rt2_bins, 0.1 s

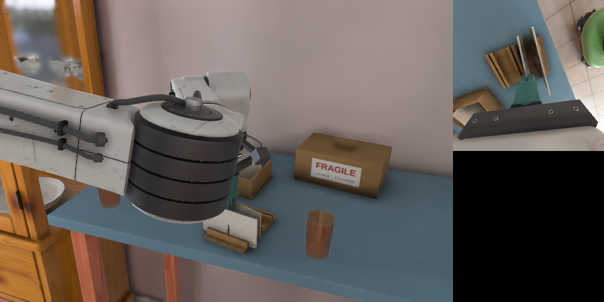R 734 -250 65, 0 0 -100, -97 23 0, 2. Base. Camera 136 -533 461, 83 40 -39, 43 -90 0

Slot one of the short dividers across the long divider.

0 128 129 134 128 128 128 255 128 128 128
